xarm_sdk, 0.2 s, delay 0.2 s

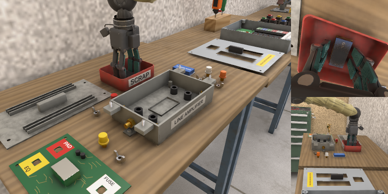R 873 -309 29, 0 0 -100, -19 -98 0, 54. Camera 466 253 352, 44 -73 -52, -86 -51 -1
arm.set_servo_cartesian([873.4, -308.5, 28.9, -179.9, 0.1, -10.7])
arm.set_gripper_position(413)

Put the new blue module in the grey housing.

arm.set_servo_cartesian([866.7, -314.5, 57.7, -179.8, 0.1, -10.7])
